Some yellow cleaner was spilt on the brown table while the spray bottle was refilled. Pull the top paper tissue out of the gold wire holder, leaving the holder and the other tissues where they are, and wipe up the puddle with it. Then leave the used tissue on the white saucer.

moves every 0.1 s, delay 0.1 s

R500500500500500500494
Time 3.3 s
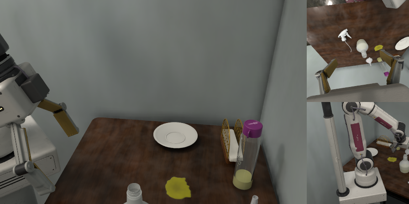C530 R459591356540592500504499600144

R505501504498495500500
R513503511495487500484
R523506520490477500500
R533508529486468499478
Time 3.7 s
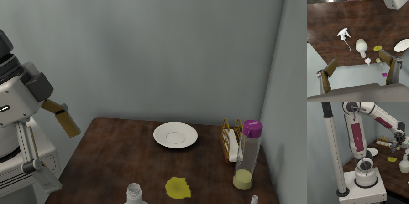C530 R462592359540592500493503600128

R540510535484462499500
R544510538482459498489
R546510539482457497500
R547510540481457497490
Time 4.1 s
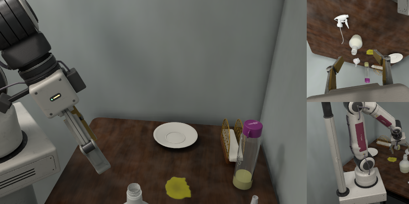C530 R475595370540591500453521586107

R548511542481457496500
R550511543480457496490
R551511544480457496500
R552511545480457496491
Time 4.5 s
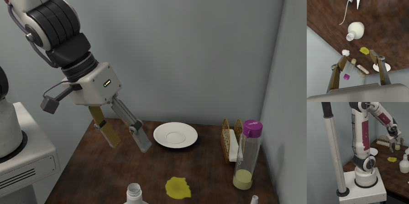C530 R490599382543590500421538549087

R553511547480457497500
R553511549481458498493
R555510551481457499500
R556510552481457499494
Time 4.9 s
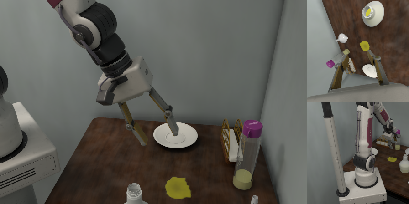C530 R507603397544590500410544500070

R556511553481457500500
R556512554481457502496
R557512555482457504500
R557512555482457505496
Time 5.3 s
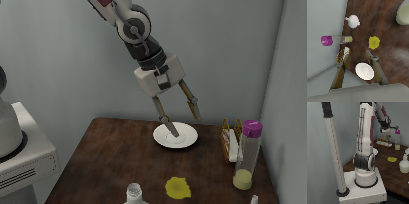C530 R525606413542591502421537451059

R557512555483457506500
R557513555484457507496
R556513553485459507500
R553514549487461508500
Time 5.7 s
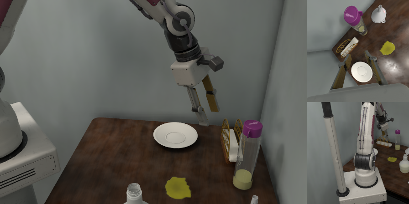C530 R543610430533594502451519415051

R550515544488465508500
R545517536490470508500
R539518527492475508500
R531516517494482507500
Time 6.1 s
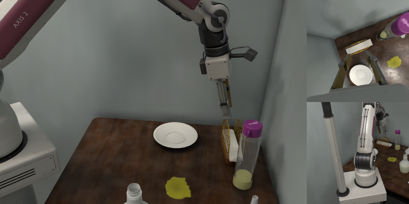C530 R558615442523597500482504402051

R522513510496488506500
R514509505
R508505502499497502500
hold
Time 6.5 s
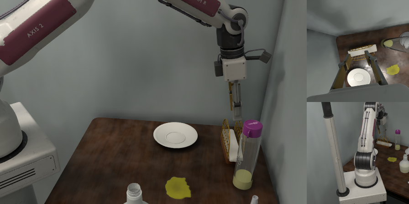C530 R563619445517598499492500400051

hold
R500501500
hold
hold
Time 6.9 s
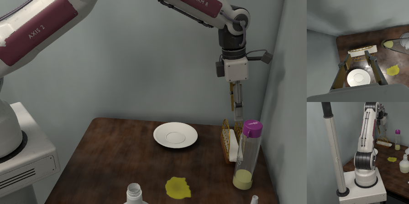C530 R564619445517599499493500400051

hold
R497500493500499501500
R494502487500498503500
R494514484500498505500
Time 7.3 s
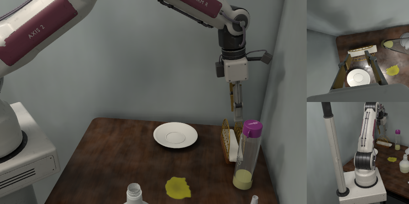C530 R563619444517599499493500400051

R496529488501499506500
R499542493500499505500
R501547496500500504500
R501543499
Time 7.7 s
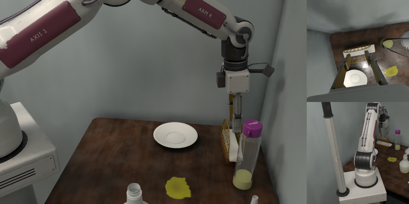C530 R562627441511599499495500400051

R501535499500500502500
R501524500
R501515500
R501509500
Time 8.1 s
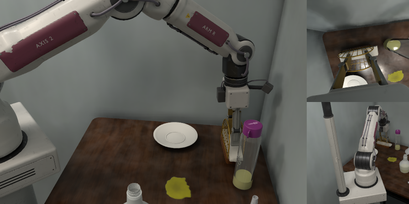C530 R562639440509600499495500400051

hold
hold
hold
hold
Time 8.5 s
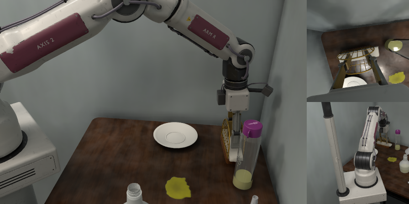C530 R563640440509600499495500400051

hold
hold
R499502500
R499504500500500500475
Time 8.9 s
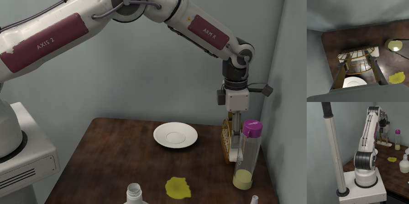C530 R563640440509600499495500400051

hold
hold
hold
hold
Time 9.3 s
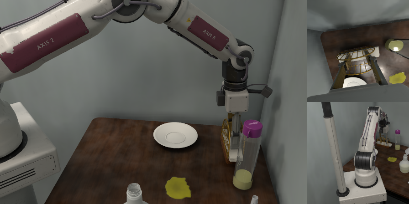C530 R562641440509600499495500400036

hold
hold
hold
hold
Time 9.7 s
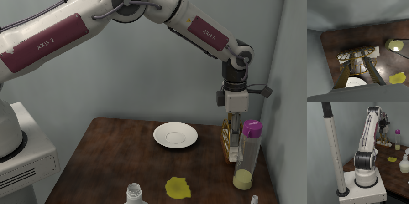C530 R562641440509600499495500400026

hold
hold
hold
hold
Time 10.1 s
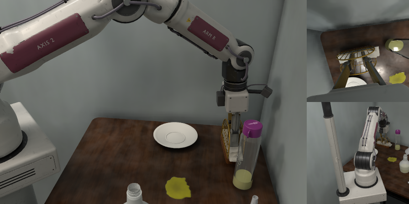C530 R562641440509600499495500400026

hold
hold
hold
hold
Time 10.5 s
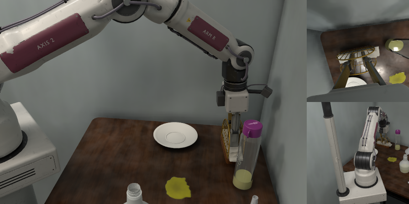C530 R562641440509600499495500400026

hold
hold
hold
hold
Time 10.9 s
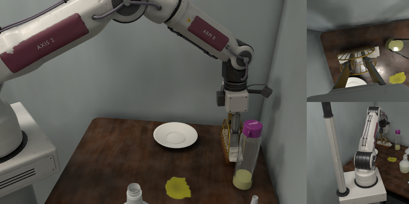C530 R562641440509600499495500400026

hold
hold
hold
hold
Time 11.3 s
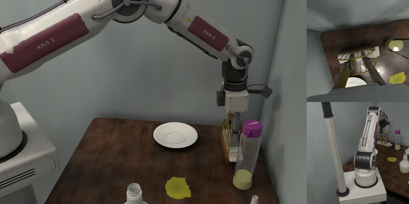C530 R562641440509600499495500400026

hold
hold
hold
hold
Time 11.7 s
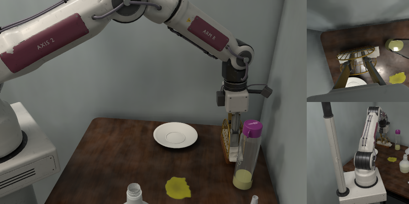C530 R562641440509600499495500400026

hold
hold
hold
hold
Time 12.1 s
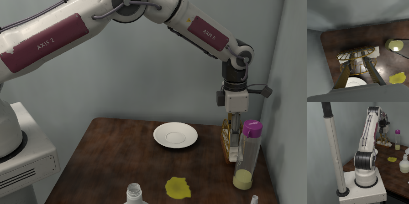C530 R562641440509600499495500400026

hold
hold
hold
hold
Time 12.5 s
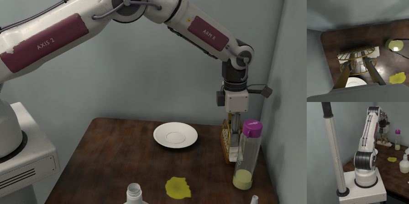C530 R562641440509600499495500400026

hold
hold
hold
hold
